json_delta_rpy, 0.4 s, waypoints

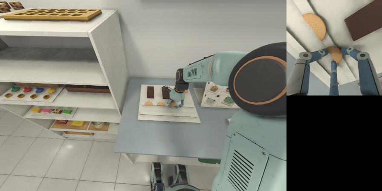R 457 37 846, -1 0 -100, 51 -86 -1, 38, tips 0 -26 146, 25 14 147, -23 12 146. Base. Camera 59 216 1400, 64 5 -76, 8 -100 0

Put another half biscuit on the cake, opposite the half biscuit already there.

{"arm": {"position": {"x": 0.0, "y": 0.0, "z": 8.0}, "grip": 0.16, "thumb": {"thumb_x": 0.0, "thumb_y": 2.4, "thumb_z": -0.5}, "index": {"index_x": -6.7, "index_y": -3.5, "index_z": -1.8}, "middle": {"middle_x": 4.4, "middle_y": -0.7, "middle_z": -0.8}}, "base": {"forward": 0.0, "left": -0.1, "turn_left": 0.0}}
